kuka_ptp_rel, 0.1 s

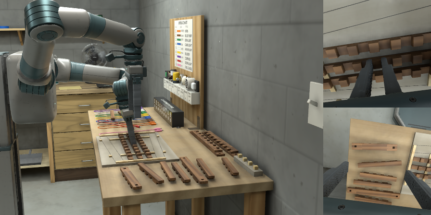R joints -12 120 18 123 -62 78 -142, 428 -423 263, 0 0 -100, 0 100 0, 128. L joints 81 13 -93 119 -110 93 -73, 471 -33 36, 17 0 -98, 0 100 0, 20. Torso joints 712. Base. Camera 237 -1828 550, 20 96 -19, 98 -21 -1

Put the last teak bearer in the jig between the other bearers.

L: PTP_REL {A1 0.09, A2 -0.04, A3 0.01, A4 0.06, A5 0.20, A6 0.18, A7 0.08}
L: GRIP(30.0)
